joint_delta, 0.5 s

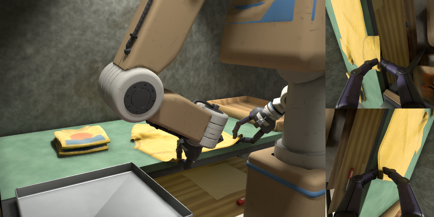R joints -9 22 -48 103 16 -40 15, 329 -125 824, 63 28 -73, 67 29 69, 0, tips 0 -4 147, 0 11 147. L joints 10 32 -92 103 53 -45 32, 286 152 818, 67 -18 -72, -70 16 -69, 0, tips 0 5 146, 0 -9 148. Torso joints 631. Base. Camera -389 614 1175, 84 -49 -24, -51 -86 1

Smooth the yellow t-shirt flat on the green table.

R510493507515478436506500t500530480i500457470 L508477525563489315491500t500471481i500543469
